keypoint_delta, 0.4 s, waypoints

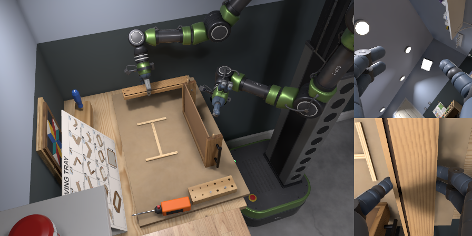R -164 968 988, 1 100 -2, -31 3 95, 53, tips 0 -34 144, 12 36 146, -12 36 147. L 136 750 701, -7 -64 -77, -32 74 -59, 76, tips 0 47 146, 12 -46 147, -12 -46 146. Base. Camera 1951, -2 77 64, 100 3 0

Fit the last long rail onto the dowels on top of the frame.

R462374461522488485541504458t500539484i500466490m500466490 L546495497466438540436471592t500500500i500500500m500500500 B500500500
